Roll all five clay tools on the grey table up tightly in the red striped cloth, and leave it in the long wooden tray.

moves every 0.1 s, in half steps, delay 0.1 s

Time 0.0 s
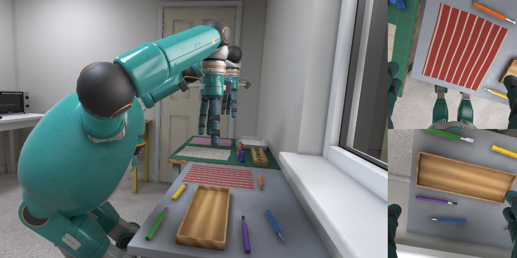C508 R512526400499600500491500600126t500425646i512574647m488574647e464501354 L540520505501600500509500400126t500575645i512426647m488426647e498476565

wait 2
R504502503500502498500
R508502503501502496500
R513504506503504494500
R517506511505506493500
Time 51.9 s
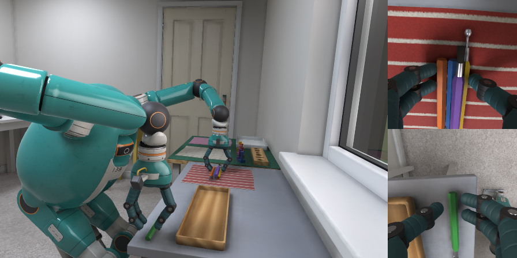C508 R481576380500600500402500517023t500479646i512519646m488520647e413500353 L531580506500600500598500480039t500529645i512473646m488472646e510494574

R499538504
R500522500
R500508500
hold
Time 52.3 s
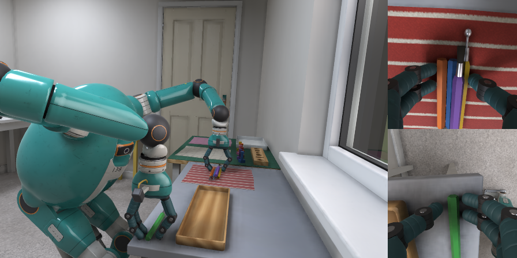C508 R481580380500600500402500517024t500479645i512520646m488520646e414501352 L531580506500600500598500480039t500529645i512473647m488472646e510494574

hold
R500504500t500504500i500496500m500496500 Li500501499
R500502500
R500500500i500496500m500495500
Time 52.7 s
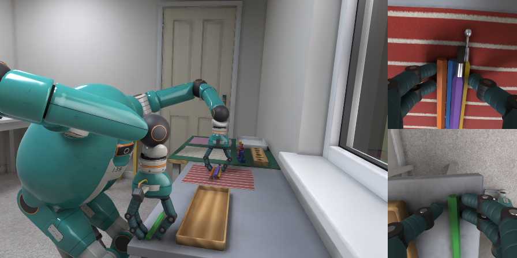C508 R481580380500600500402500517021t500481645i512518646m488519646e414501352 L531580506500600500598500480039t500529645i512473647m488472646e510494574

R498498500t500504500i500496500m500496500
Rt500504500i500496500m500496500
Rt500504500i500495500m500495500
Rt500502500i500495500
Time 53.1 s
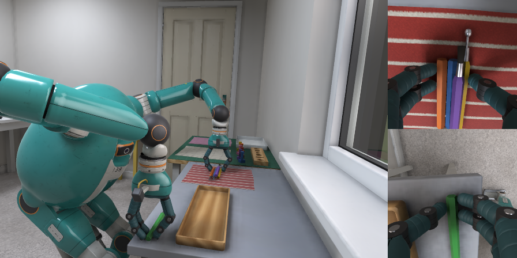C508 R481580380500600500402500517012t500485645i512514647m488514647e414501352 L531580506500600500598500480039t500529645i512473647m488472646e510494574

Ri500499500m500499500 Lt500499501
Rt500505498i500498499m500498499
Rt500508497i500496498m500495498
R500496500 Lt500499500
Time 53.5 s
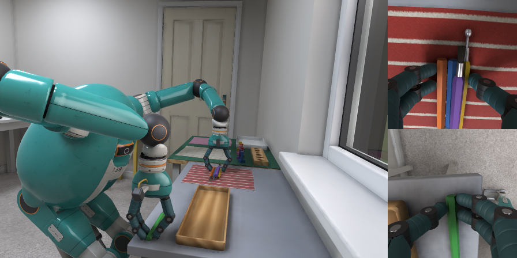C508 R481580380500600500402500517010t500486645i512513647m488513647e414501352 L531580506500600500598500480039t500529646i512473647m488472646e510494574

R500488500t500508497i500494497m500494497 Lt500499499
R500472500i500494498
R502458502m500494498
R510450516
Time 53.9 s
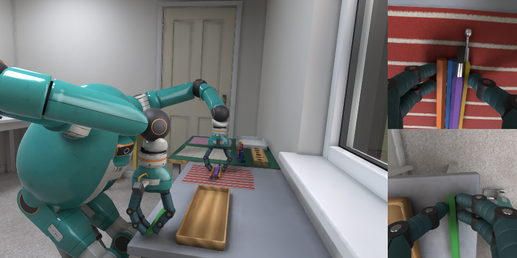C508 R481575380500600500402500517009t500486645i512513646m488513646e413500353 L531580506500600500598500480039t500528646i512473647m488472646e510494574

R521452534
R539472561
R554492583e593512502
R560500592500500500500
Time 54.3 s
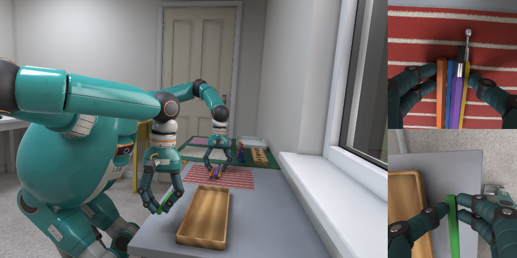C508 R488568392499600500402499518009t500487645i512513647m488513647e425502353 L531580506500600500598500480039t500528646i512473647m488472646e510494574

R562498595 Lt500499499
R560502594
R560502594
R560502594500502498500
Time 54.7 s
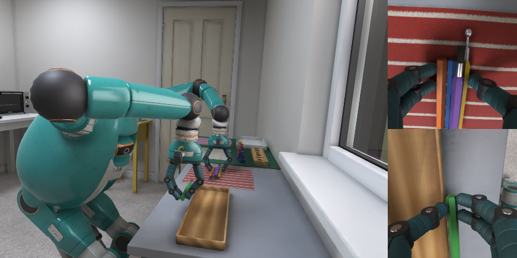C508 R500568411499600500402500518009t500487645i512513647m488513647e444504357 L531580506500600500598500480039t500528645i512473647m488472646e510494574

R560502594e600504558 Lt500499500
R562500595
R562500595
R560502594500502500500
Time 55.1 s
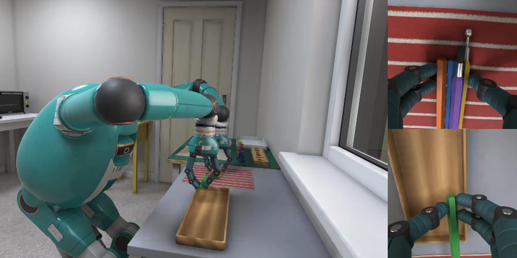C508 R513569431500600500402500518009t500487645i512513647m488513647e466506369 L531580506500600500598500480039t500528645i512473647m488472646e510494573

R560500594
R558500594
R553502589
R539504575
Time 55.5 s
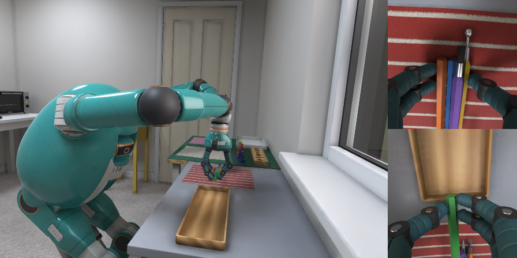C508 R525569452499600500402499519009t500487645i512513647m488513647e483509387 L531580506500600500598500480039t500528645i512473647m488472646e510494573

R524504556e526496553
R511504530e512498526 Lt500499500
Re501498504
Lt500499500
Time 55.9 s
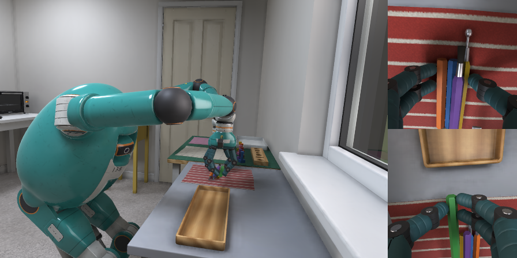C508 R530570462499600500402499519009t500487645i512513647m488513647e489509399 L531580506500600500598500480039t500529645i512473646m488472646e510494573

R500496500 Lt500499500
Lt500499500i500500501
Lt500499501
hold
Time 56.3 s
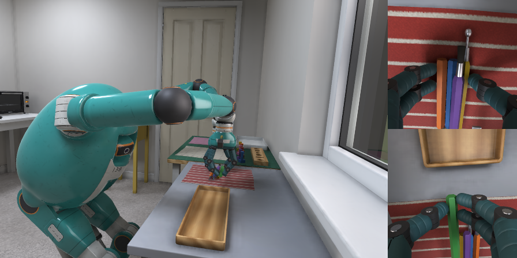C508 R530570462500600500402500519009t500487645i512513647m488513647e489509399 L531580506500600500598500480039t500528646i512472647m488472646e510494574

R498500502 Li500501499
R481502507499500496500 Li500501499
R461506518499500492500
R462508535499500492500
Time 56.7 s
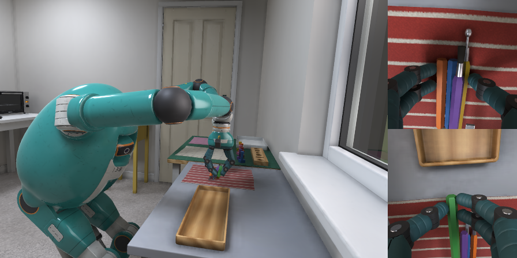C508 R526570464503600500402503519009t500487645i512513647m488513647e489508398 L531580506500600500598500480039t500528646i512472647m488472646e510494574

R474508549499500496500 Lt500500499
R491508555
R504512553
R509520536
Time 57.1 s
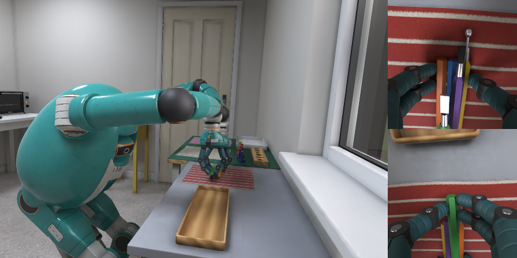C508 R523572475505600499402505519009t500487645i512513647m488513647e492509406 L531580506500600500598500480040t500529646i512472647m488472646e510494574

R505526517
R501524504 Li500501500
R500516500 Lt500499500
R500508500
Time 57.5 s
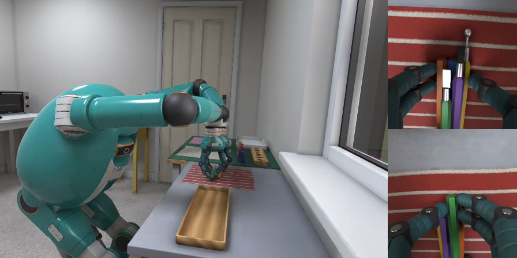C508 R523577477504600499402505519009t500487645i512513647m488513647e493512409 L531580506500600500598500480040t500529645i512472647m488472646e510494574

hold
hold
hold
hold
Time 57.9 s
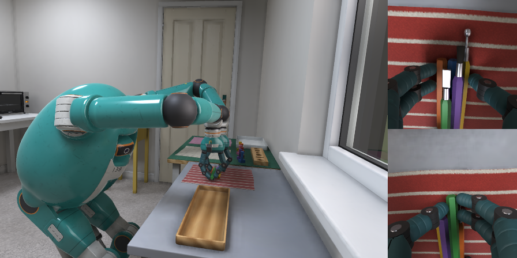C508 R523577477505600499402505519009t500487645i512513647m488513647e493512409 L531580506500600500598500480039t500529646i512472647m488472646e510494574

hold
hold
hold
Rt500503499i500497499m500497499
Rt500499500i500499500m500499500 Lt500499499
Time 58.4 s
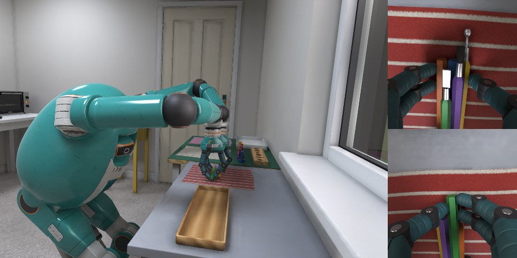C508 R523577477505600499402505519009t500486645i512513647m488513647e493512409 L531580506500600500598500480040t500529646i512472647m488472646e510494574

Rt500498500i500502500m500502500
Rt500498500i500503500m500503500
Rt500497500i500504500m500504500 Lt500499500
Rt500497500i500504500m500504500
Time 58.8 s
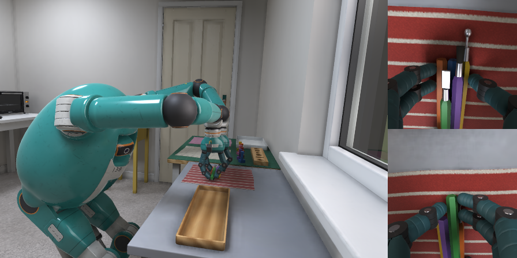C508 R523577477505600499402505519014t500484645i512515647m488515647e493512409 L531580506500600500598500480039t500529645i512472647m488472646e510494574

Li500502499
Rt500498500
hold
Li500501500
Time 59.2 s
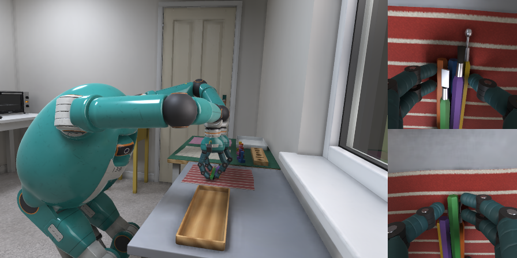C508 R523577477505600499402505519020t500481645i512518647m488519647e493512409 L531580506500600500598500480039t500529645i512473646m488472646e510494574

hold
hold
R500494500
R500482500 Lt500499500
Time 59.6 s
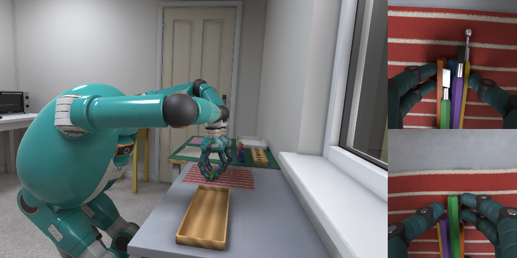C508 R523577477505600499402505519021t500480646i512518647m488519647e493512409 L531580506500600500598500480039t500529645i512473646m488472646e510494574

R500480500
Lt500499501
hold
hold
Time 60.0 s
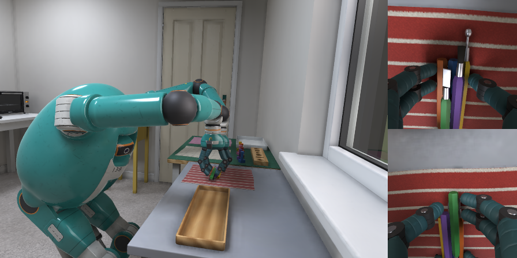C508 R523574477505600499402505519021t500480646i512518647m488519647e493511409 L531580506500600500598500480039t500529646i512473646m488472646e510494574

hold
Li500501501
Rt500495500i500505500m500504500 Lt500504500i500496501m500496501
Li500495500m500496500
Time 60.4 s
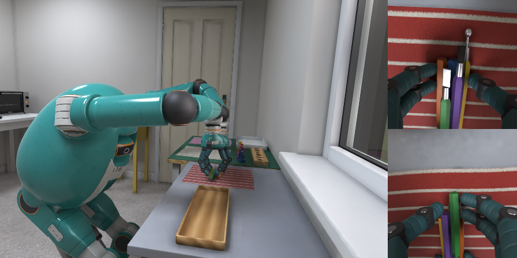C508 R523574477505600499402505519021t500480646i512518647m488519647e493511409 L531580506500600500598500480039t500529646i512472647m488472646e510494574

Lt500505499i500495500
Rt500499500m500502500 Lt500502500i500498500
Lt500501499
hold
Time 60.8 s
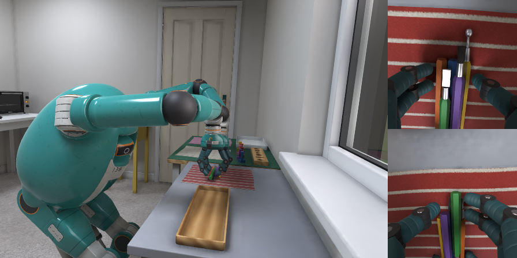C508 R523574477505600499402505519030t500476646i512523647m488523647e493511409 L531580506500600500598500480048t500533646i512468647m488468646e510494574

hold
hold
R498494500 L500494500
R498478500 L500474500
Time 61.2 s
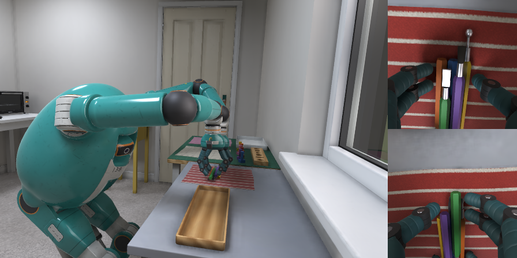C508 R523574477505600499402505519030t500476646i512523647m488523647e493511409 L531580506500600500598500480048t500533645i512468647m488468646e510494574

R492466499500496500500 L498456502
R478474501500480500500 L491448507500506500500
R467490501500466502500 L483456516502516500500e483478520
R462502498499460504500 L473478528502532500500e481488529
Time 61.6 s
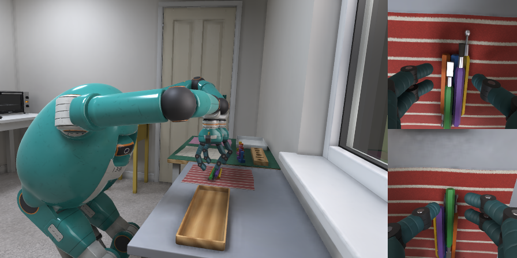C508 R520569477505600500401505509030t500476646i512523647m488523647e492508408 L530571507500600500597500477048t500533645i512468647m488468646e508491576

R462506498499458506500 L464500539500544500500e480500539
R462506500499456506500 L459508542500550502500e476502547
R462506500499458504500 L457508542502550502500
R462508500499458504500 L459508542502550502500
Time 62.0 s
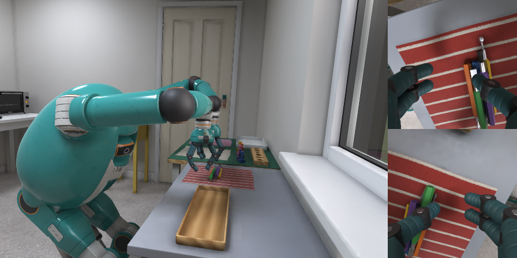C508 R512570477501600500403501478030t500476646i512523647m488523647e491509405 L522570515499600500585501447048t500533645i512468647m488468646e503490584

R462506500499458504500 L459508540500550502500
R462506500497458504500 L461508540500548502500
R467506501497464504500 L466506533502540500500
R482504501499480504500 L481504517502522500500
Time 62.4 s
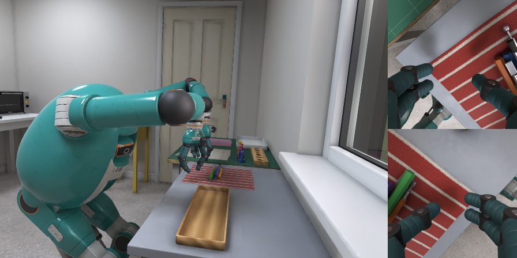C508 R502571477499600499415499447030t500476646i512523647m488523647e491510404 L512572525499600501558501418048t500533645i512468647m488468646e497492595

L495502505
hold
hold
R500508500 L501508496t500496500i500506499m500505500
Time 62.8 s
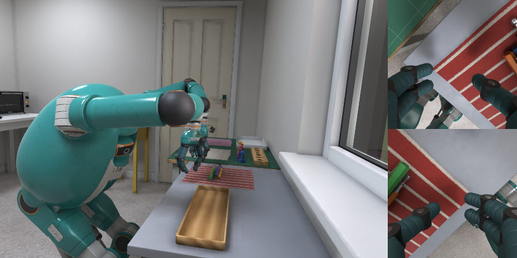C508 R502572477498600499417498444030t500476646i512523647m488523647e491511404 L512572526499600502555502417048t500533645i512468647m488468646e496493595

R502514500e500500500 L501514494
R502520500 L501518492t500496500
R502520500 L499518494t500496500i500505500m500504500
R500520498 L499520494t500496500m500504500
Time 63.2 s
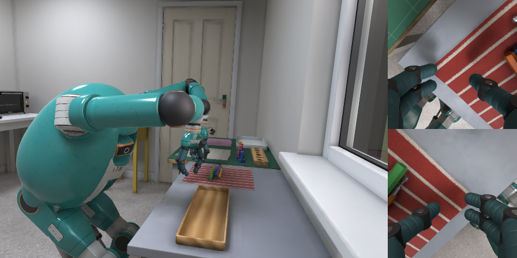C508 R502575477498600499417498444030t500476646i512523647m488523647e491512404 L512575524499600502555502417038t500529645i512474646m488473646e498493593

R502516498 L501518496t500496500m500504500
R500516500 L500516498t500499500i500501500m500501500
R500516500 L500516500t500495499i500504499m500503499
R500516500 L500516500t500499500i500501500m500501500
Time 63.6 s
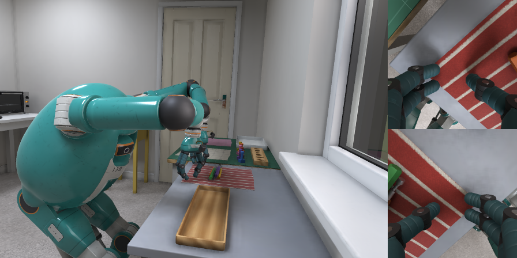C508 R502578477498600499417498444030t500476646i512523647m488523647e491513404 L512579524499600502555502417032t500526645i512477646m488476646e499494592

R500514500 L500514500t500497500i500503500m500503500
L500508500t500500501i500500501m500500501
Lt500501501i500499501
Lt500502501i500498500
Li500498500m500499500
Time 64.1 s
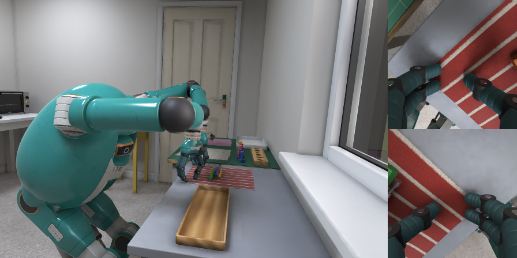C508 R502580477498600499417498445030t500476645i512523647m488523647e492515404 L512580523500600501555501417028t500523645i512478646m488478646e500495592

Rt500504500i500495500m500495500 L500506500t500498501i500504500m500504500
R504504501t500505500i500494500 L502504498t500496500
R508504503t500505500m500495500 L503504494m500505500
R507506505t500505500i500494500m500495500 L505506495t500496500i500505500m500505500
R507506505t500505500i500495500m500495500 L505506493t500496500i500505500m500505500e506494489
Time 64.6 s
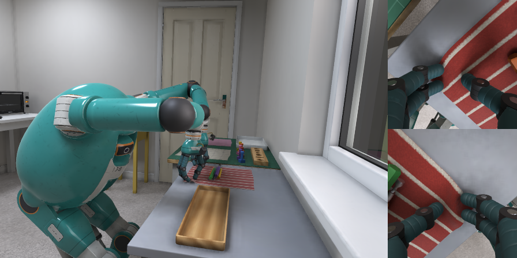C508 R503580478498600499417498445020t500481645i512518647m488518647e492515404 L512580522500600501555501417020t500519645i512482646m488482646e501495591

R508506503t500504500i500495500m500495500 L505506493t500497501m500504500
R510508504t500504500i500495500m500495500 L505508493t500497501i500504500m500504500
R509508506t500504500i500495500m500495500 L505508493t500497501i500504500m500504500
R509506506t500504500i500495500m500496500 L505508493t500497501i500504500m500504500
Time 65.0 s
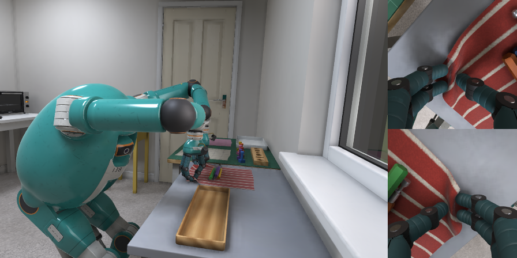C508 R505581479498600499417498444007t500487645i512511646m488512646e492515406 L513580521500600502555502417008t500512644i512487646m488487646e502495589

R508506503t500503501i500496501m500496501 L505506495t500498501i500504501m500503501
R506506503t500503501i500496501m500496501 L505506497t500498501i500503501m500503501
Rt500503501i500496501m500496501 Lt500498501i500504500m500504500
Rt500504500i500495500m500495500 Lt500497501i500505500m500505500
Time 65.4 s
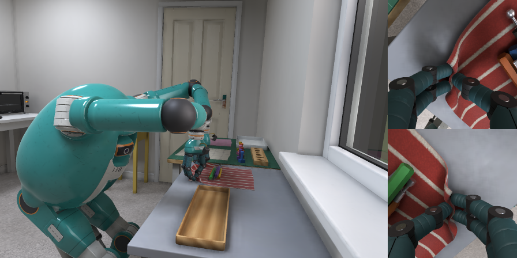C508 R506580479498600499417498445000t500492645i512506647m488507647e493515407 L514580520499600502555502417000t500508645i512492646m488491646e502495588

Rt500505500i500494500m500495500 L500508500t500496500m500504500
Rt500502499i500498499m500498499 Lt500498500i500505500m500504500
Rt500508496i500494497m500494497 Lt500501500i500501500m500506500
Rt500513494i500489495m500490495 L500508500
R504502499t500516493i500487495m500488495 L504502501t500496499i500503499m500503499
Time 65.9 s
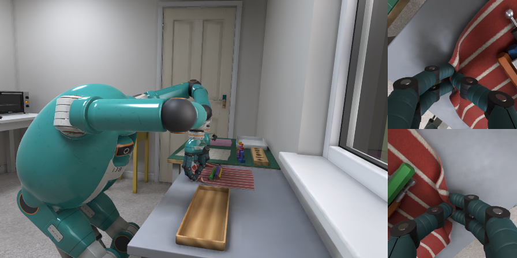C508 R506580480499600499417498444000t500492646i512505647m488505647e493515407 L514580520500600502555502417000t500507646i512494647m488495647e503494588

R506492499m500488495 L506494499t500491496i500507497m500505497
R509486497i500487494 L508486499t500486494i500510496m500509495
R506482499 L506482499t500485493i500511495m500511495
R504488499 L504488499i500511495
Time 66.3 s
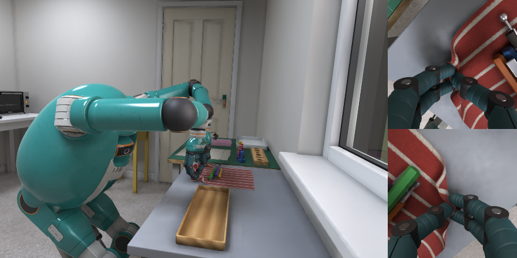C508 R507578479498600499417498445000t500493646i512504648m488505647e493514407 L515578520499600502555502417000t500506646i512495647m488495647e502494588

hold
Lm500511495
hold
hold
R511498494500510498500 L514498500498490500500
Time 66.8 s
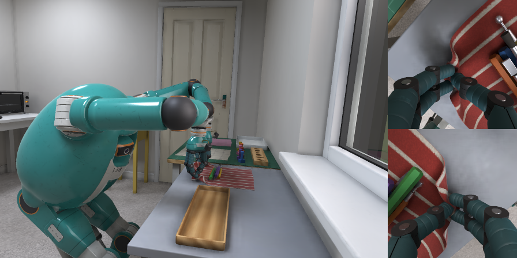C508 R507577479498600499417498445000t500493646i512504648m488505647e492514407 L516577519499600502555502417000t500506646i512495647m488495647e502494588

R524496488500522498500 L526496502498478500500
R530492487502528498500 L532494503498472500500
R528490488502530500500 L530490501500470500500
R522486489501538506500 L524486500501464504500
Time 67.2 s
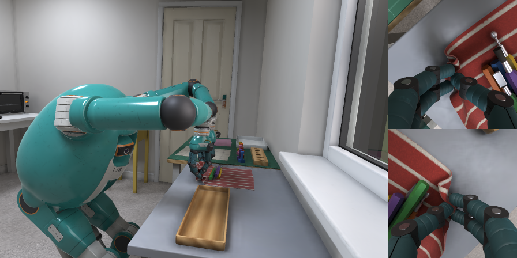C508 R512576477499600500410499456000t500493646i512504648m488505647e492513405 L520576520499600500566501425000t500506646i512495647m488495647e502494588

R519482493500544510500 L520482499505456509500e506490485
R519482495498546512500 L519484497506454511500e509490479
R517486495498546512500 L519486497506454511500e509492479
R517492495498546512500 L518490499506454511500e509496479
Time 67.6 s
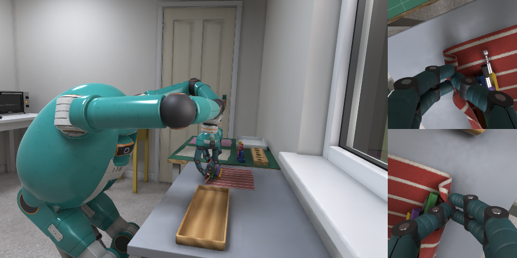C508 R516573476493600501401493485000t500493646i512504648m488505647e492512406 L525573519494600502585506448000t500506646i512495647m488495647e503492585

R519494495496546514500 L519492497508454511500
R519498495494548513500 L519496497510452512500
R519500495494548513500 L519502497511452510500
R517502495494546513500 L519504497511454508500
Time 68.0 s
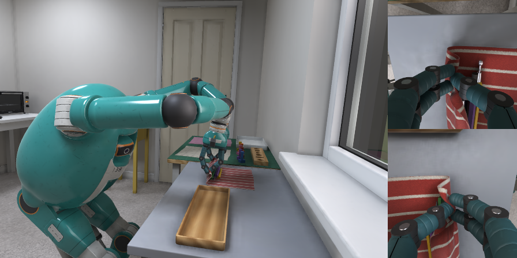C508 R520571475484599503403484520000t500493646i512504648m488504647e493512408 L529571518484599503597517481000t500506646i512495647m488495647e506492581

R517504495492546513500 L519504497513454508500
R517504495492546513500 L516502499515454510500
R513502494492542513500 L514502500513458508500
R507502495493526507500 L508502501508474503500
